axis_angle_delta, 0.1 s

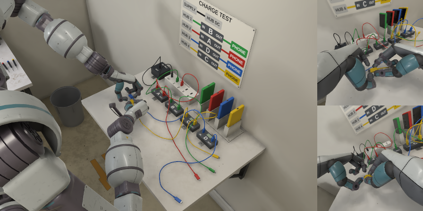R 564 169 850, 24 83 -51, 97 -25 5, 2, tips 26 41 154, 24 72 155, 9 56 79. L 573 201 850, -6 -36 -93, -99 16 0, 17, tips 24 -31 133, 26 -82 135, 8 -54 92. Base. Camera 73 -696 1882, 41 55 -73, 80 -60 0

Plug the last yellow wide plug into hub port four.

right position: 0.0 0.0 0.0; rotation: -0.62 0.06 -0.78 0.1; gripper: 0.0; thumb: 0.3 2.0 -0.7; index: 0.3 -1.8 -0.7; middle: 0.0 0.0 0.0
left position: 0.3 2.8 2.2; rotation: -0.99 0.14 0.00 6.3; gripper: 1.4; thumb: 0.0 -0.3 0.0; index: 0.0 0.0 0.0; middle: 0.0 0.0 0.0
base: 0.0 0.0 0.0
